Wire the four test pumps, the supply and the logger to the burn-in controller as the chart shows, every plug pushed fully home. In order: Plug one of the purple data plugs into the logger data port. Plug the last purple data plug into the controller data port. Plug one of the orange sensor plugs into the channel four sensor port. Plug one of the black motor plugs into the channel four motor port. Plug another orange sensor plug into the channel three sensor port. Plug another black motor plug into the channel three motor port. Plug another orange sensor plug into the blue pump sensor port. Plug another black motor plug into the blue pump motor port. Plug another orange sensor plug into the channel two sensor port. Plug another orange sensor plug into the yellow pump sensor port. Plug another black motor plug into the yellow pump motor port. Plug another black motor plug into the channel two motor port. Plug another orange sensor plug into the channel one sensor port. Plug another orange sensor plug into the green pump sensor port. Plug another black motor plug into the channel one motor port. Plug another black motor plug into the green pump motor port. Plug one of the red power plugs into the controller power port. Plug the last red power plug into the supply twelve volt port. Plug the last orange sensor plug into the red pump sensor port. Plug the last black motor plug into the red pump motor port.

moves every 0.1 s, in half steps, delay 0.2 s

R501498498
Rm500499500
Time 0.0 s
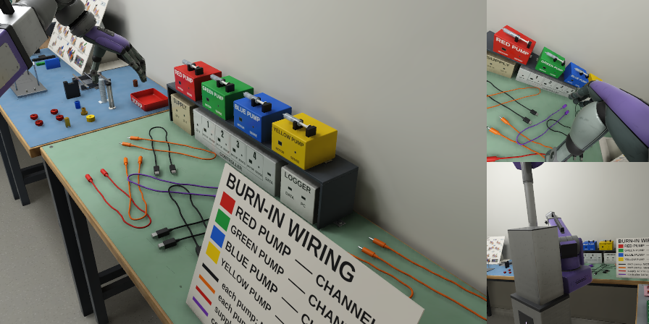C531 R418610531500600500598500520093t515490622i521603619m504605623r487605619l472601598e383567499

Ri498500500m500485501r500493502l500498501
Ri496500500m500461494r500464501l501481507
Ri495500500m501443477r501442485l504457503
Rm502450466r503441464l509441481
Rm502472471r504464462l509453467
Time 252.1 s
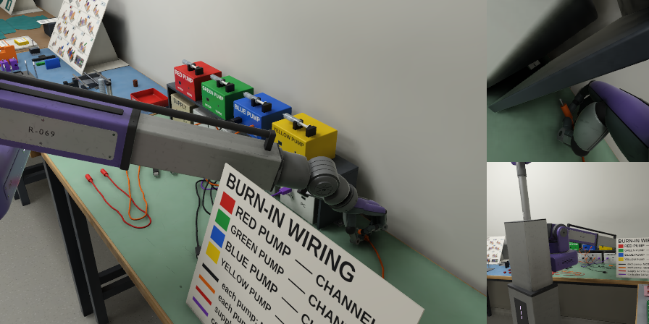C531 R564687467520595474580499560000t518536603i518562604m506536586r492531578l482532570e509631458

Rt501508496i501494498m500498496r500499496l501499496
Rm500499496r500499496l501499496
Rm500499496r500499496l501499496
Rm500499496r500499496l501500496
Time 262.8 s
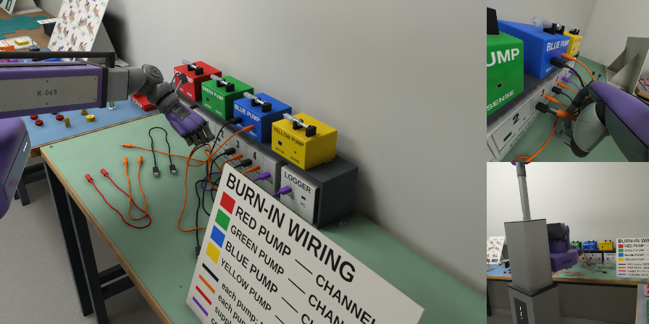C531 R467665542537591516561489422000t518537604i519558604m507533570r492529564l483531556e416616533

R517512515t500506497i501494497m500500499
Rt501504498i501495498m500500501
R501498498r500500499l500500502
hold
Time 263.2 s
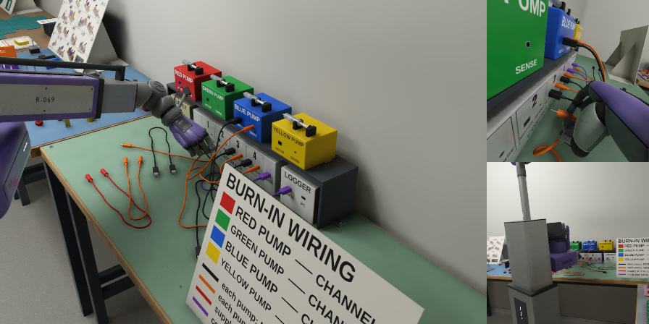C531 R470674548544589514555486418000t517537604i519558604m507533570r492529564l483531556e417626542

Rt500505497m500500501
hold
hold
R511498505500502500500t500506497i501495497
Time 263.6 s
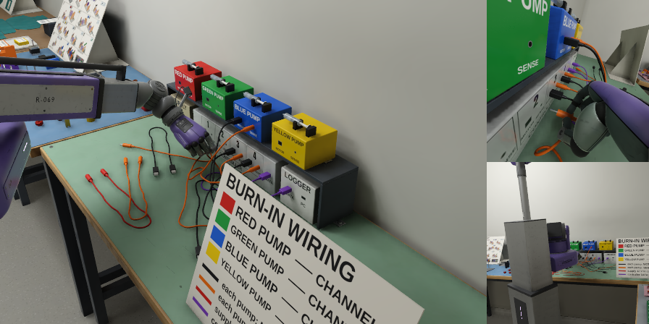C531 R470674548543589514555486418000t518536605i519558604m507532572r492529564l483531557e418626542

R521498512500504500500m500500499
R523498513l501500500
R516498508
R511498505m500500499
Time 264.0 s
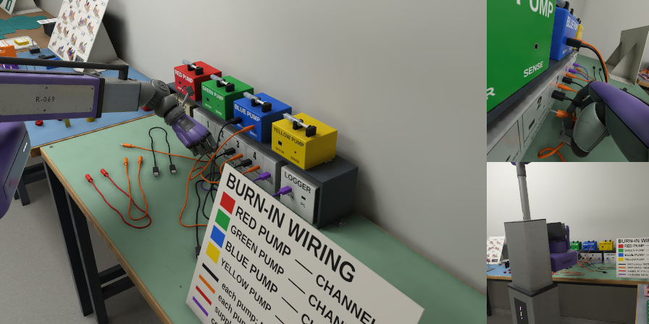C531 R472674549543589514554486417000t517536605i519558604m507532572r492529564l483531557e420626543

R507498503
R504498502
hold
hold
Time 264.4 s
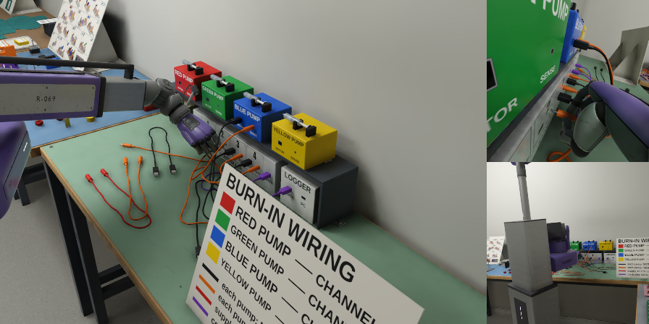C531 R475674551543589513554486417000t517536605i519558604m507532570r492529564l483531557e422627545

R500498500
R502498501502502501500
R502496501t501505497
R502496501m500500501l501500501
R502496501t502506496i501495497
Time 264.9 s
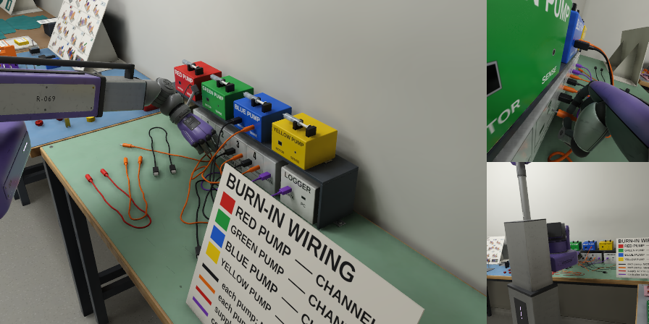C531 R475674551543589514553487416000t517537605i519557604m507532570r492529564l483531557e422626546

R502496501t501507496i501494497m500501500
Ri501493496m500500499
Rt501508495
Rt502509495i502492496
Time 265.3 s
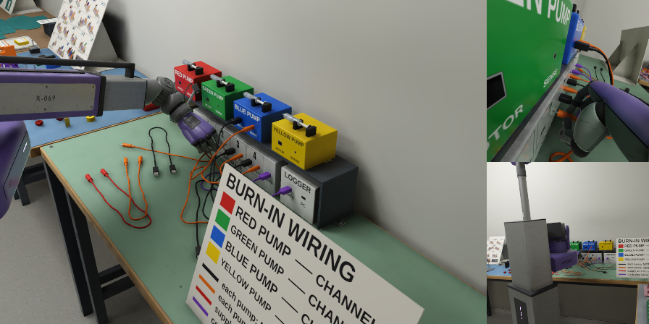C531 R475673552543589514553487416000t517537604i519557603m507533571r492529564l483531557e423626546

hold
hold
R504500502501498498500t503515490i502487491m500500502l501500502
R505498503500498496500t504523483i503481485
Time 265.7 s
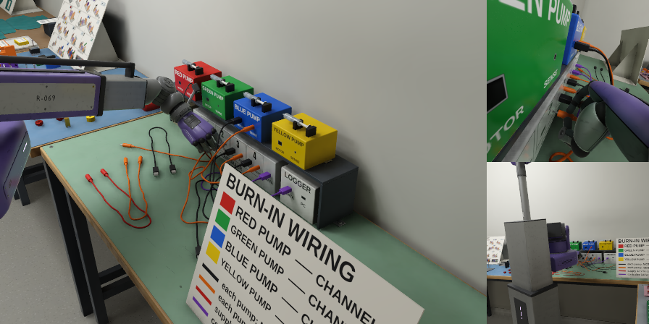C531 R475673552543589514553487416000t517537604i520557603m507533570r492529564l483531557e423626546

R507498503501498494500t505525481i504480483m500500501l500500501
R508498502t505525480m500500499
R510500502504502497500
R510500502505504498500t505525480l501500500
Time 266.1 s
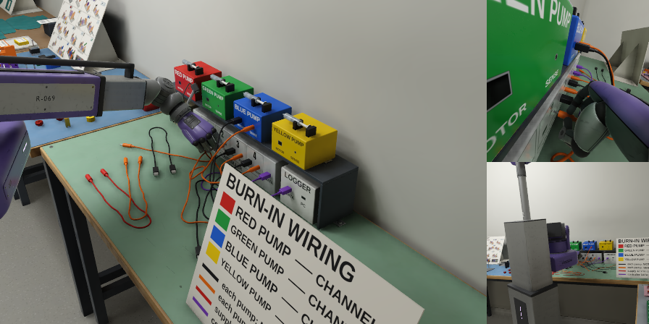C531 R475673552545588514554486417000t516537605i519556603m507532571r492529565l483531557e422626546

R510500502507504499500
R512502503507506499500
R512502503507506499500
R513502506506506501500
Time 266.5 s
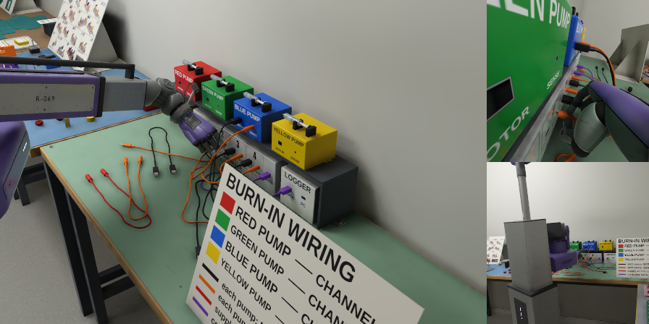C531 R476673553547587516552488416000t516538605i519556603m507532570r492529564l483531557e423627546

R514502507505508503500
R516502508505508503500
R514502507t507524481i505479481
R514502504503502504500
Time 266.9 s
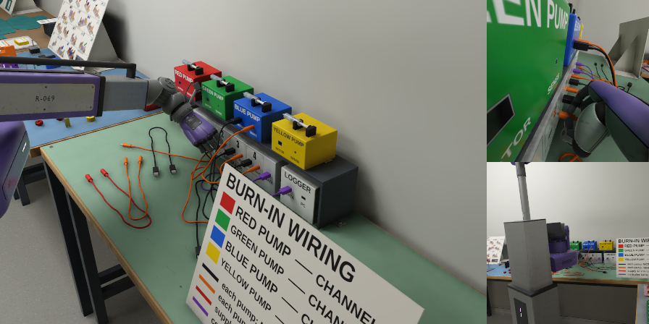C531 R477673553548586518549491413000t514538604i519557604m507532570r492529564l483531557e424626547

hold
R512504503
hold
hold
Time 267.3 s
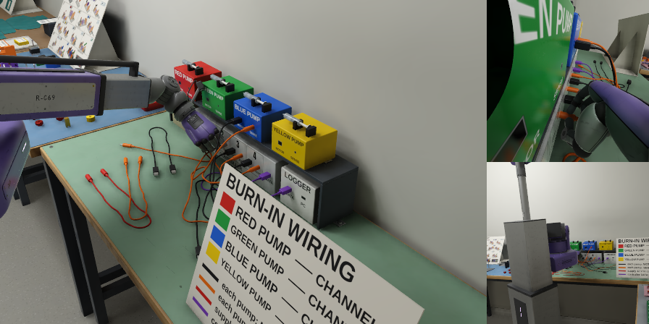C531 R478673554547586519547494412000t514538604i519557603m507532570r492529564l483531557e426626548

R504500500495490497500
R499498497491482496500t506519487i504483487
R499498497493484497500t502507496i501494496
R499498497t499500500i500501500r500500501
Rt499499500r500500501
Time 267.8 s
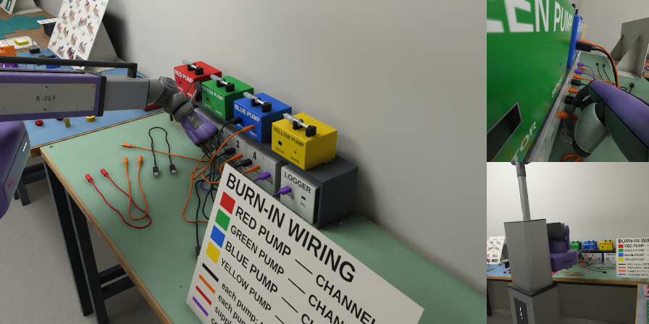C531 R478673554547586519552490415000t514538604i519556603m507532570r492529564l483531557e424626546

Ri500501500r500500499
Rt500499499i500501500r500500499
Rt500497500i500503501
Rt500492499i499508502m500501505r499500503l500500502
Rt502493500i498508502m500502509r499501507l500500505
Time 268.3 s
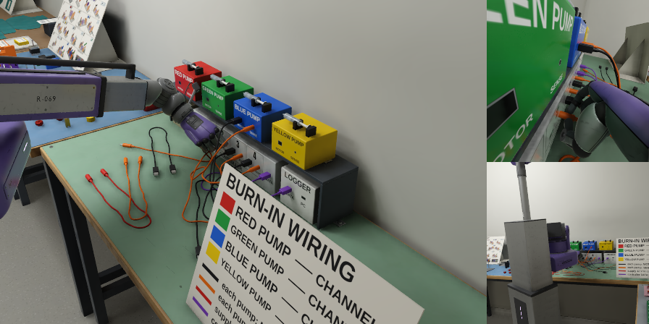C531 R478673554547586519555489417000t514536605i519559603m507532570r493529565l483531557e423626545

Rt503497500i499504501m500502509r499501505l499501510
Rt503501500m499502508
Ri500499500m499502504r500501503l500501505
Rm500501503r500501503l500502503
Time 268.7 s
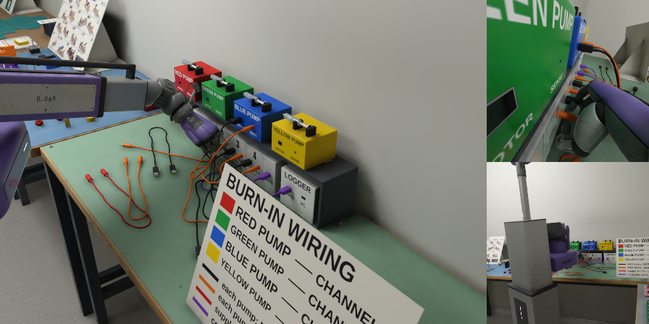C531 R478673554547586519555489417006t516529604i518566605m507534579r492530571l482531564e423627545

Rm500501503r500501503l501501502
Rr499501503l501501502
Rm500501503
R492488494r500500502l500500502
R479472483m500500502
R462456469498500504500t500499500r500500501
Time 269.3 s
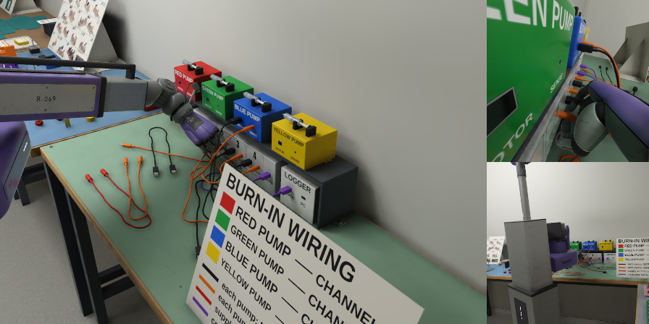C531 R478673554547586519555489417005t517531604i518565605m506536585r491531576l482532569e423627545

R445446452497500512500
R439448442492500521500t500499500i500501500
R441454441490498531500
R454464438489498537500t500499500
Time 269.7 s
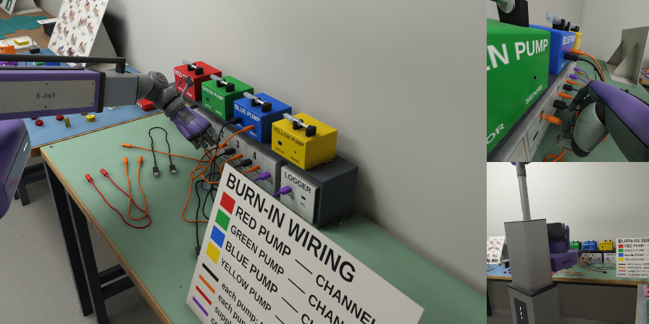C531 R471666549544588519555490417005t517530604i518565605m507536587r491531578l481532570e418619540

R466468431487500541500
R487472416487502536500t500499500
R514478400489504528500
R537488394491504518500
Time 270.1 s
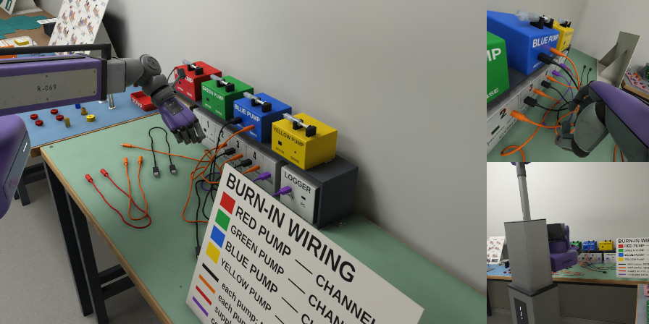C531 R460658536523596512557497418007t517529604i518566606m507536587r491531578l481532570e416607530

R554494395495506511500
R561498398495506506500
R568500399496508505500
R569502402497508501500
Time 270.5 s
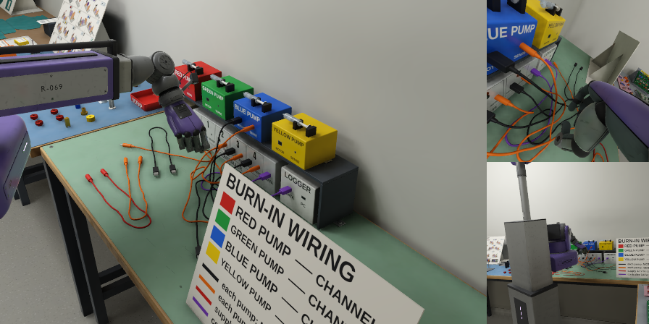C531 R465656516509599507555501417007t517529604i518566606m507536587r491531578l481532570e425602516

R571504405499506497500
R577508408502506492500
R581514412506506487500
R587518419509506482500
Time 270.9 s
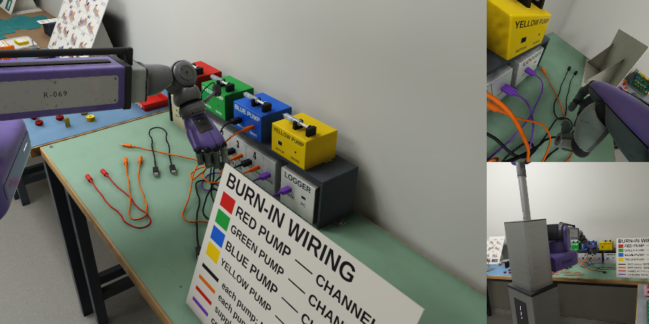C531 R479656497507600505551501414007t517529604i518566606m507536587r491531578l481532570e437602502

R588522426510504478500
R592526431512504475500
R595530434514504471500
R590542445515504469500
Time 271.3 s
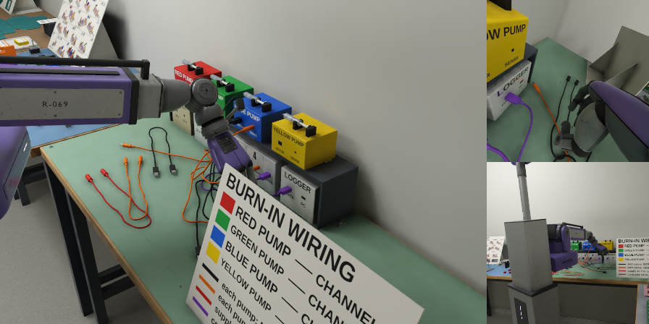C531 R498660480518598511548501412007t517529604i518566606m507536587r491531578l481532570e451608485

R581558463515502469500
R566564478514502471500
R545554493510500478500
R525536499507500486500
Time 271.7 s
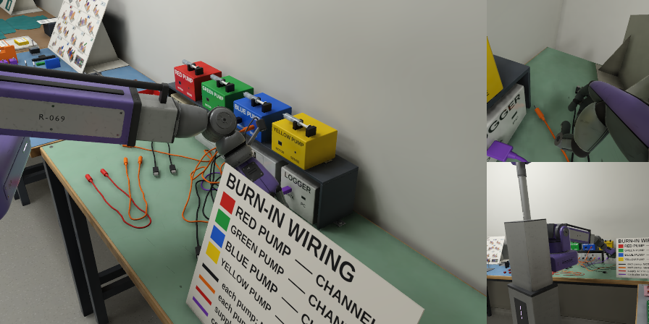C531 R514668471534592519547501412007t517529604i518566606m507536587r491531578l481532570e458616477

hold
R502504501
hold
R500500500
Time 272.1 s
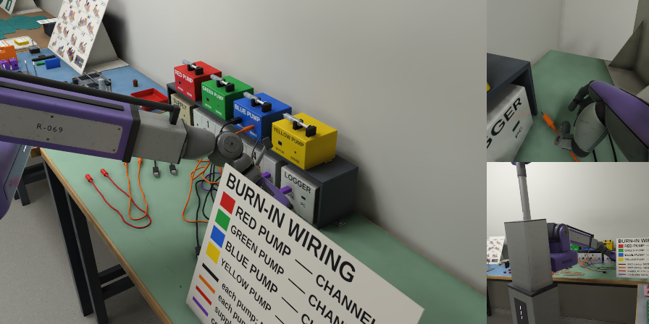C531 R521676470544587524547500412007t517529604i518566606m507536587r491531578l481532570e460625475

hold
hold
R514512507500502500500
R529528514t500499500i500501500
R537544520500502500500
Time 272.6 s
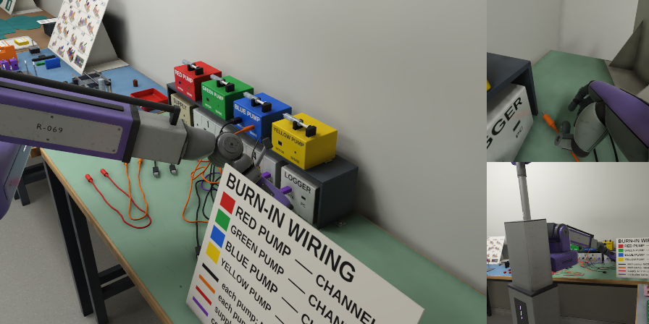C531 R521676471544587524547500412007t517529604i518566606m507536587r491531578l481532570e460625475

R534548518501502498500
R523544513
R511534505
R503518499
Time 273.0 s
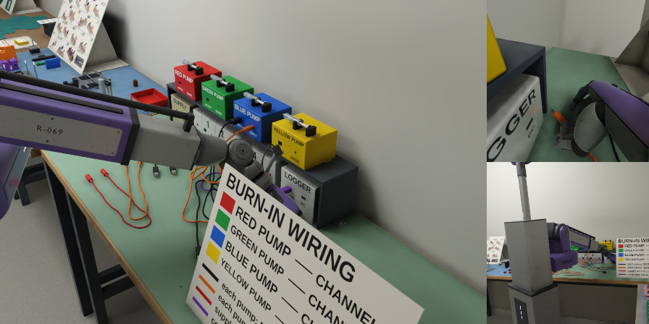C531 R527683474545587523545500411008t517528604i518567606m507536587r491531578l481532570e467632479

hold
Rt500504500i500497500
Rt500505500i500496500
hold
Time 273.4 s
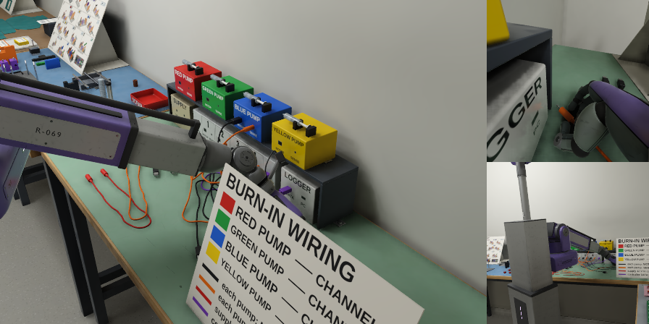C531 R529687475545586523545500411008t518528604i519566604m506536587r491531578l481532570e469636480

R500508500i500496500
Rt499502500i500496500
Rt499502501
Rt499503501i500497501
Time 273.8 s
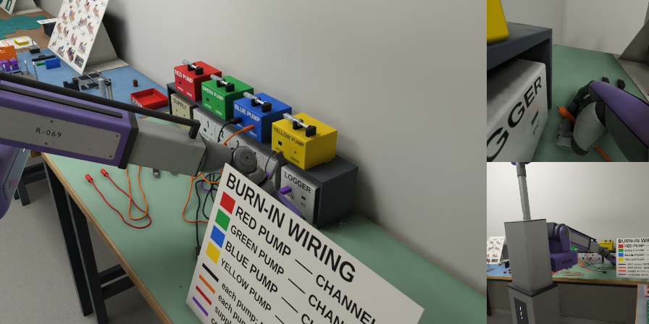C531 R529687475545586523545500411003t519532603i519563604m506536587r491531578l481532570e469636480

Rt499504501i500496500
Rt499501501i500500501
Rt499502499i500498499m500500499r500500499l501500500
Rt499506497i501495497m500498496r500499496l502500497
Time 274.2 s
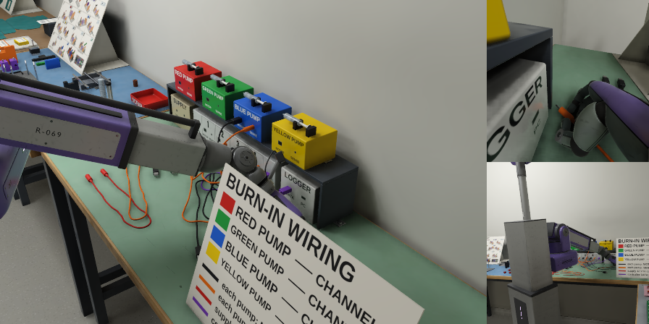C531 R529687475545586523545500411000t519534604i519560604m506536587r491531578l481532570e469636480

Rt499507496i501493496l502499496
Rt499506497m500498496r500499496
Rt499507498i501492497m500498496r500499496l502499496
Rm500498496r500499496l501500496
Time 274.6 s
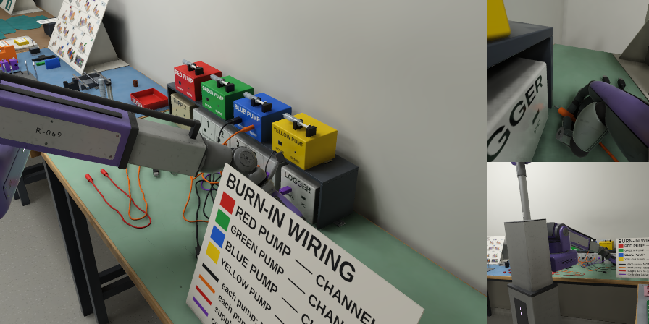C531 R529688475545586523545500411000t519536602i519558602m507535584r491531576l482532567e469636480

Rm500499496r500499496l501500496
Rm500499496r500499496l501500496
Rm500499496r500499496l501500496
Rm500499496r500499496
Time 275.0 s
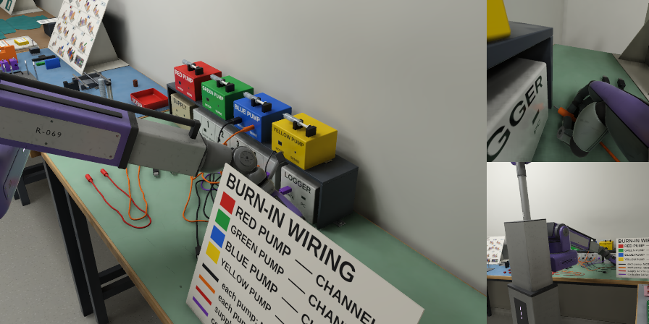C531 R529687475545586523545500411000t519537603i519558603m507532579r492530572l483531562e469636480

R499504497m500499496r500499496l500500498
R494490495m500500497r500500496
R486474491
R471448486500502500500t500505497i501493496m500501498r500500497
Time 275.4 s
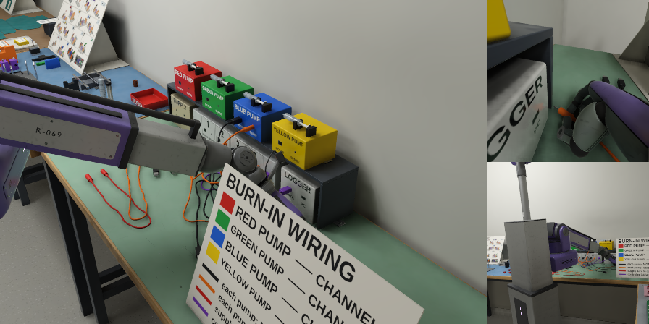C531 R528687475545586523545500411000t518537603i519558604m507531573r492528566l483531557e468636480

R458428487t501502498i501496497m500501498r500500497
R454410494500502500500t501501499i501496498
R460402501503500499500t501502499i501495497r500501498
R467396509t500503498
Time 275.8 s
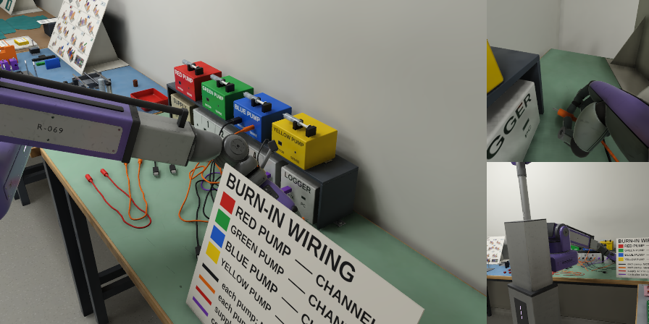C531 R523677473545586522544500410000t518537603i519559604m507532571r492528565l483531557e464628478

R471398515503498499500t500504498i501493496
R472396518503496499500t501505497
R473398520505494498500t501506496i502492495m500500499
R475414530505488498500
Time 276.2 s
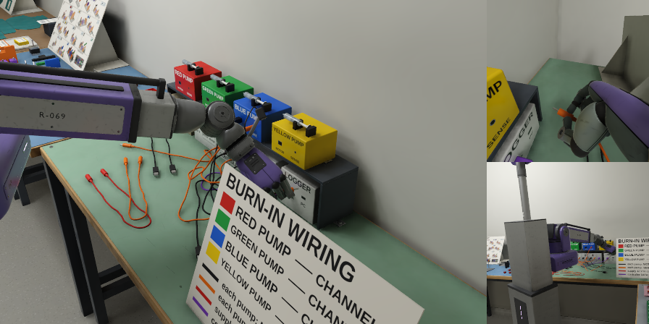C531 R516657475545586524545501411000t518537603i519558604m507532571r492529564l483531557e456611479

R479438543504480500500t501508496i502491494
R489476548503472504500i501491495
R499510544500468504500
R510526531499474506500
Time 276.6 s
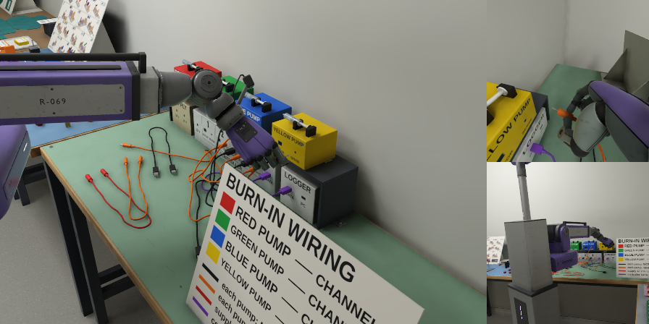C531 R511641483543585531553504415000t518537603i520558603m507532570r492529564l483531557e449597480

R512526517497482505500
R509514504
R503504499500496500500t501506497i501494497
Rt501503498i501496498
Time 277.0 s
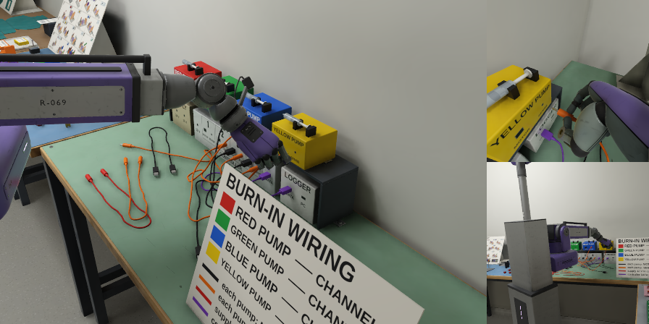C531 R513646489534587536566505425000t518537604i519557603m507532570r492529564l483531557e452599481

Rm500500501
Rm500500502l501500502
R505498503499500502500t501504498i501494497
R515498509498498504500m500500501l500500501
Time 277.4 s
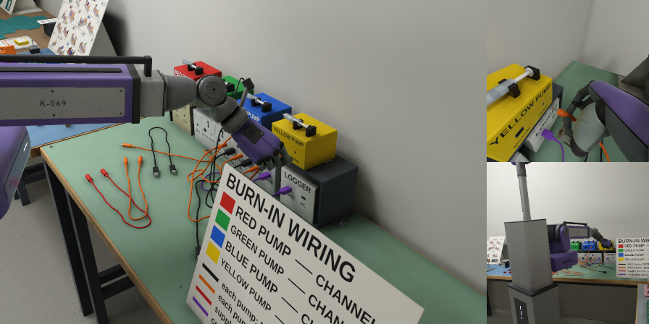C531 R513646489534587536567505425000t518537604i519558604m507532570r492529564l483531557e452600480

R522498515498498504500m500500499
R518498513
R514498509
R509498504
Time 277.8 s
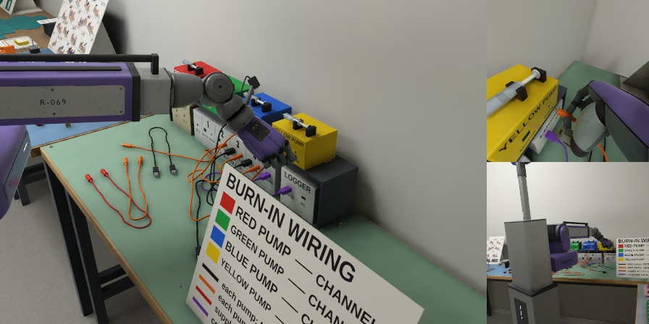C531 R516646491532588535567506426000t518537604i519558604m507532571r492529564l483531557e455599482

R505498503
hold
hold
hold
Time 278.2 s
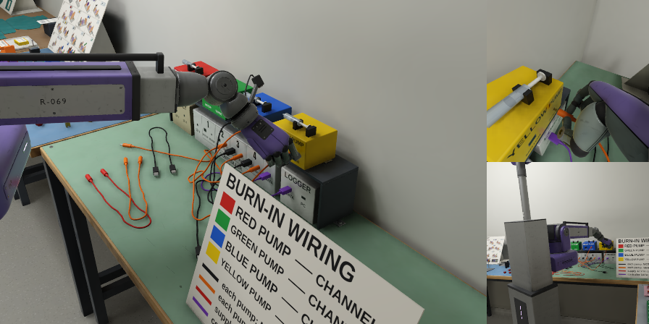C531 R518646492532588535567505426000t518537604i519558604m507532570r492529564l483531557e457599484

hold
R503500499t501508496i501492495m500500501
R504500502t502511494i502489493
R505500503t502512493
R505498503t502514491i502488492m500500499
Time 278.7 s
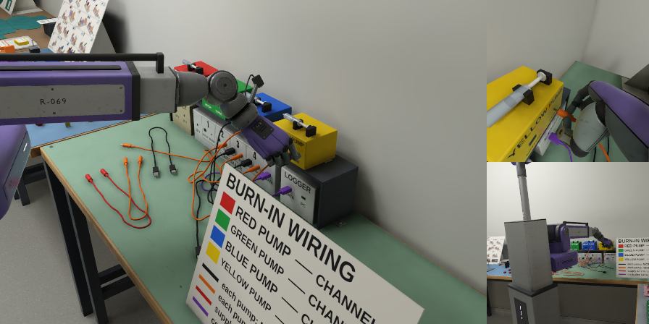C531 R518646492532588535567505426000t518537604i519557604m507532571r492529564l483531557e458599484

R505498503t502517489i502486490
R505498504t503519487i503484488
R506500507499500502500t503521485i503482486
R506500505501502503500t504523482i504481484l501500500
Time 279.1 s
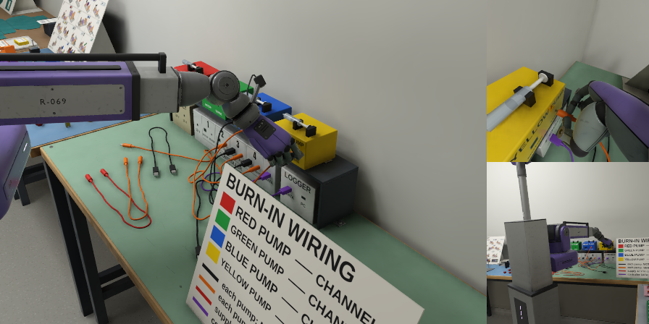C531 R519646492532588535567506426000t518537604i520556603m507532570r492529564l483531557e458599484

R506500505503504504500t504524481i505480484
R508500506505506504500t505524481
R510502507505506504500
R510502507505506504500
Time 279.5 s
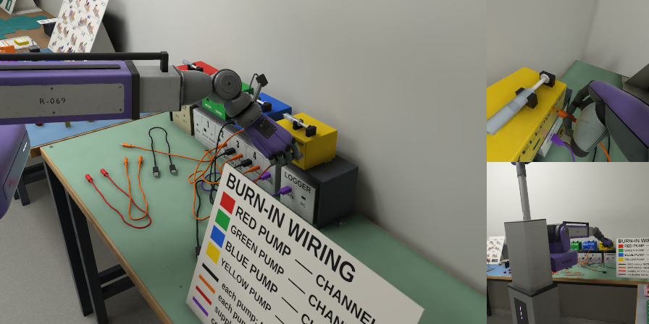C531 R519646493531588536566507425000t517537604i519556603m507532570r492529564l483530557e460599485

R510502507505506503500
R512504508505506503500
R514504509
R515504509
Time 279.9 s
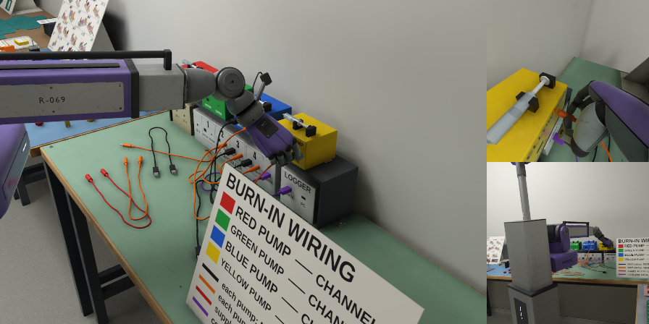C531 R520646494531588537562511422000t517538604i519556603m507532570r492529564l483530557e462598486

Rt504523482i505480483
hold
R512504508
hold
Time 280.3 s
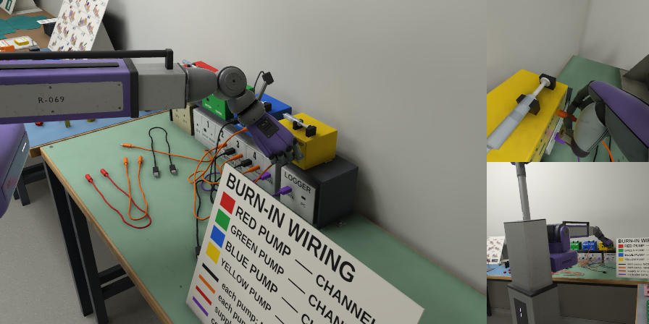C531 R520646494531587538561513421000t516538604i519556603m507532570r492529564l483530557e463598486

hold
R504502502495502497500
R496500498491504496500t504518487i504484488
R495498496493504497500t501507496i501494496
Rt499500500i500501500r500500501
Rt499499500r500500501
